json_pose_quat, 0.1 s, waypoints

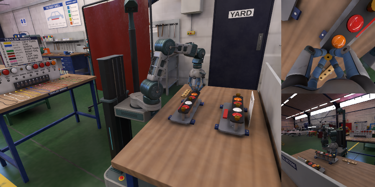R 409 240 108, 0 0 -100, -99 13 0, 18, tips 0 -19 156, 19 0 156, 0 19 156, -19 0 156. Base. Camera 625 -943 524, -48 81 -35, 87 48 -7
{"arm": {"position": [0.409, 0.240, 0.108], "rotation": [0.000, -0.660, 0.752, -0.001], "gripper": 0.018, "thumb": [0.000, -0.019, 0.156], "index": [0.019, 0.000, 0.156], "middle": [0.000, 0.019, 0.156], "ring": [-0.019, 0.000, 0.156]}, "base": [0.000, 0.000, 0.000]}

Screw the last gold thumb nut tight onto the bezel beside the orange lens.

{"arm": {"position": [0.409, 0.240, 0.106], "rotation": [0.000, -0.549, 0.836, -0.002], "gripper": 0.004, "thumb": [0.000, -0.007, 0.150], "index": [0.000, 0.000, 0.146], "middle": [0.000, -0.001, 0.145], "ring": [0.001, 0.000, 0.145]}}
